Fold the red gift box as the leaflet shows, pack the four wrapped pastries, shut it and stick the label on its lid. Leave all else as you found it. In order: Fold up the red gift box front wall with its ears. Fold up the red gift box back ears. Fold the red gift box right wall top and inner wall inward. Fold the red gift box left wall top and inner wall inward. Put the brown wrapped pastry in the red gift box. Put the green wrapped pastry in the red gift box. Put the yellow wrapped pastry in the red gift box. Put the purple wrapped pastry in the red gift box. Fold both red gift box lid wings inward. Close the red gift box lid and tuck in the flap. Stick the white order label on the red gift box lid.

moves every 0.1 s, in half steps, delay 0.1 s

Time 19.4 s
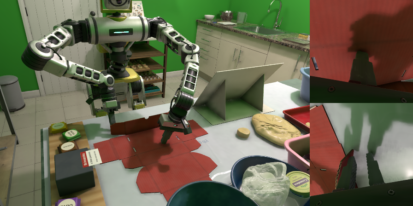C529 R458648451516591462464542583035e396559441 L513650436468595503408470473000e543572501

R534494463528500509500e518472497
R530492491524498505512e516480497
R526492503522498503500e520492499
R528490505522498503510
R536486511526498503500
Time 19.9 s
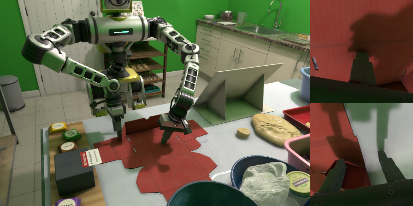C529 R466646445510598484461518590069e401555440 L513650436468595503408470473000e543572501

R545484520530498501500
R547486526526500497500
R543492526518500493476
R537496518
R533502513502500498463
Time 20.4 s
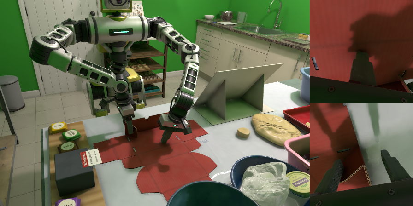C529 R477643451512599505460500592046e407556440 L513650436468595503408470473000e543572501

R532502509
R530502507
R518502505
hold
hold
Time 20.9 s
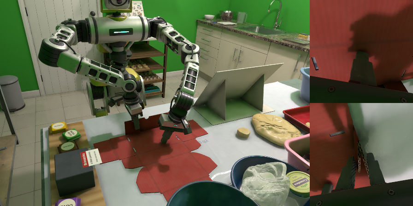C529 R484643453512599506461500592022e412557441 L513650436468595503408470473000e543572501

R500500498502500500490
hold
R500502498500500500500
R500502500500500500497
hold
